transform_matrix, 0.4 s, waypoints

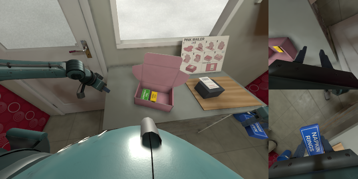R 330 -526 102, 0 0 -100, 15 99 0, 50. L 438 231 134, 37 -19 -91, 47 88 0, 44. Base. Head 7 49. Camera 107 10 533, 66 9 -75, 13 -99 0
right matrix: -0.989 0.146 0.004 0.330 0.146 0.989 -0.002 -0.526 -0.004 -0.001 -1.000 0.102; gripper: 0.050
left matrix: -0.803 0.468 0.369 0.438 0.426 0.884 -0.194 0.231 -0.417 0.001 -0.909 0.134; gripper: 0.044
base: 0.000 0.000 0.000
head: 0.130 0.849

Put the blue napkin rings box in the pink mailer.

right matrix: -0.989 0.147 0.004 0.356 0.147 0.989 -0.001 -0.381 -0.004 -0.001 -1.000 0.128; gripper: 0.049
left matrix: -0.803 0.468 0.369 0.438 0.426 0.883 -0.195 0.231 -0.417 0.001 -0.909 0.134
head: 0.132 0.849
